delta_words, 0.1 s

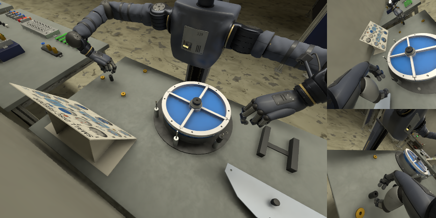R -318 567 707, 0 100 0, 100 0 -1, 32, tips 15 23 125, 24 70 125, 7 70 125, -10 40 66, -22 39 60. L 294 398 261, 0 100 0, 100 0 -1, 29, tips 15 -25 124, 23 -69 126, 6 -68 125, -10 -40 66, -21 -39 59. Base. Camera 641, 1 80 60, 100 -1 0

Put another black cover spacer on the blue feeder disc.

R down 6 open 1t500500500i500500500m500500500r500500500l501500500 L right 0 open 1t500500500i500500500m500500500r500500499l500500500 B500500500
